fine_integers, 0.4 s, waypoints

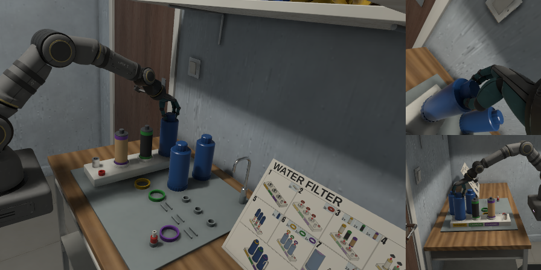R 660 93 222, 15 -4 -99, 99 9 15, 34, tips 8 18 103, 21 64 106, 4 65 106. Base. Camera 66 -805 608, 61 69 -39, 78 -62 12
65981,9277,22246,20306,22116,1118,3368,829,1787,10332,2066,6375,10559,422,6456,10578,0,0,0

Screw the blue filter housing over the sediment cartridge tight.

66147,9110,22138,28061,11587,2260,1868,1722,4273,9596,1820,4653,10121,419,4635,9959,-7,-16,-2
